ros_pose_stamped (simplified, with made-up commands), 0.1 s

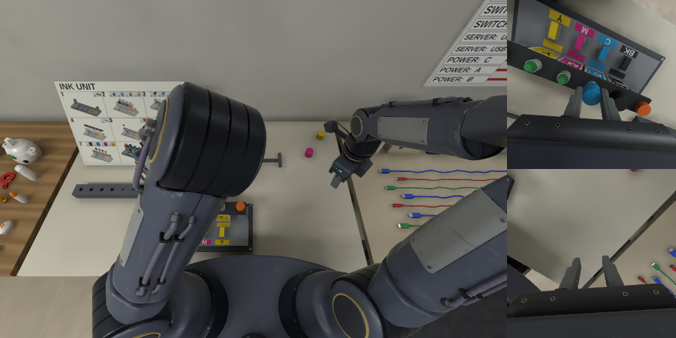R 375 -247 972, 0 0 -100, 68 -73 0, 35. L 328 202 920, -1 0 -100, -31 95 0, 28. Base. Head 0 57. Camera 42 -1 1546, 54 0 -84, 0 -100 0
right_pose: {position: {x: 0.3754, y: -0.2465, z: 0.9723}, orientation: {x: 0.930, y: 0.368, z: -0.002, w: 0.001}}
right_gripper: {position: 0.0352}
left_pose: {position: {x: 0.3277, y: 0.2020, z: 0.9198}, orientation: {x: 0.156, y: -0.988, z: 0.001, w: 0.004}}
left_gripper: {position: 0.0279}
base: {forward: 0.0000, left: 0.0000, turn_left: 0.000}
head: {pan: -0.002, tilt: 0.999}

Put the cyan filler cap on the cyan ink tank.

right_pose: {position: {x: 0.3755, y: -0.2467, z: 0.9722}, orientation: {x: 0.930, y: 0.368, z: -0.002, w: 0.002}}
left_pose: {position: {x: 0.3276, y: 0.2024, z: 0.9158}, orientation: {x: 0.156, y: -0.988, z: 0.001, w: 0.004}}
left_gripper: {position: 0.0000}
